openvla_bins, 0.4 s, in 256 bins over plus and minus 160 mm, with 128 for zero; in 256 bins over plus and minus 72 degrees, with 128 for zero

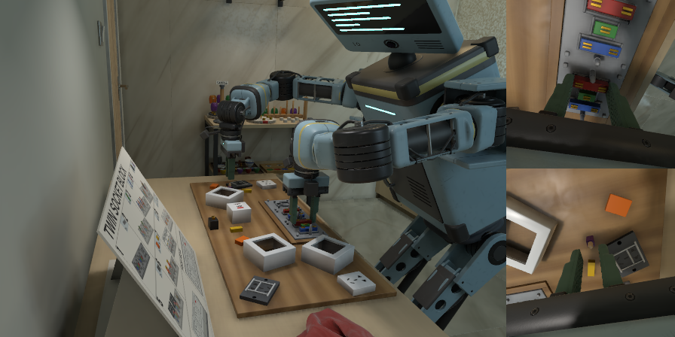R -76 20 1319, -4 96 28, -26 -28 92, 23. L 133 132 1058, -4 96 27, 96 -4 26, 45. Base. Camera 460, 3 -96 -28

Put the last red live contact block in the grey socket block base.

128 128 128 128 128 128 53 128 128 128 128 128 128 89 128 128 128
